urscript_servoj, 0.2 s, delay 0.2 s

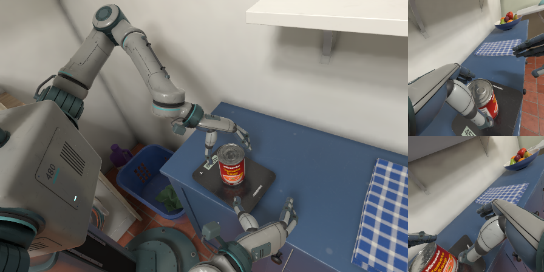R joints 99 80 64 125 7 13 -32, 544 -128 129, 25 89 -38, 96 -28 -2, 93, tips 15 -10 122, 22 104 119, 3 105 123, -13 105 120, -28 102 98. L joints 127 46 55 128 43 57 -89, 506 30 125, 10 -33 -94, -100 -4 -9, 93, tips 15 10 122, 21 -103 119, 3 -106 123, -12 -105 120, -28 -101 99. Torso joints 727. Camera 443 -340 600, 1 70 -72, 97 -17 -15
servoj([1.7270, 1.4032, 1.1171, 2.1888, 0.1179, 0.2193, -0.5572]) # right
rq_move(0) # right
set_thumb([0.015, -0.010, 0.122]) # right
set_index([0.022, 0.104, 0.119]) # right
set_middle([0.003, 0.105, 0.123]) # right
set_ring([-0.013, 0.105, 0.120]) # right
set_little([-0.028, 0.102, 0.098]) # right
servoj([2.2203, 0.7961, 0.9545, 2.2375, 0.7427, 0.9985, -1.5551]) # left
rq_move(0) # left
set_thumb([0.015, 0.010, 0.122]) # left
set_index([0.021, -0.103, 0.119]) # left
set_middle([0.003, -0.106, 0.123]) # left
set_ring([-0.012, -0.105, 0.120]) # left
set_little([-0.028, -0.101, 0.099]) # left
set_torso([0.727])

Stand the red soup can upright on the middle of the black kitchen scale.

servoj([1.7291, 1.4022, 1.1163, 2.1910, 0.1189, 0.2233, -0.5599]) # right
set_little([-0.028, 0.101, 0.099]) # right
servoj([2.4164, 0.9466, 0.9588, 2.2716, 1.0020, 1.0439, -1.8247]) # left
set_middle([0.004, -0.105, 0.123]) # left
